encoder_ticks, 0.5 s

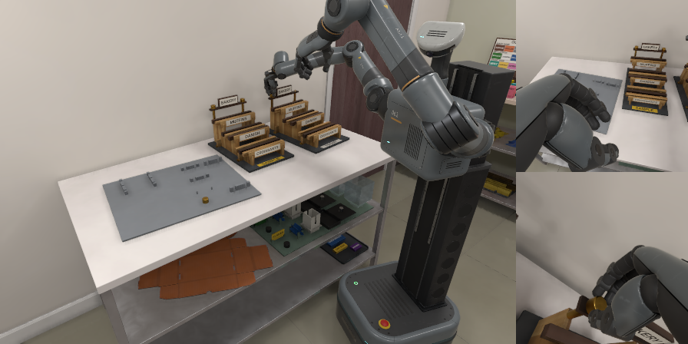R joints 23 123 -54 80 87 -55 61, 343 -827 220, -14 -7 -99, 24 -97 3, 15, tips 16 32 123, 25 64 125, 6 64 124, -13 40 61. L joints 100 56 -37 92 120 -89 47, 466 -3 522, -40 -34 -85, -76 64 10, 29, tips 17 -24 123, 26 -70 125, 6 -70 124, -15 -70 121. Torso joints 577. Base. Camera 885 899 728, -22 -85 -48, -96 27 -3
2306,3444,1436,2956,3042,1427,2737,15,16,32,123,25,64,125,6,64,124,-13,40,61,3189,2681,1626,3090,3408,1030,2583,29,17,-24,123,26,-70,125,6,-70,124,-15,-70,121,577,0,0,2048

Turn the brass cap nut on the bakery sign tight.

2271,3403,1506,2921,2997,1327,2834,18,17,30,123,25,65,124,6,65,124,-13,40,61,3188,2683,1627,3092,3409,1030,2584,29,17,-24,123,25,-69,125,6,-70,124,-14,-71,121,577,0,0,2048
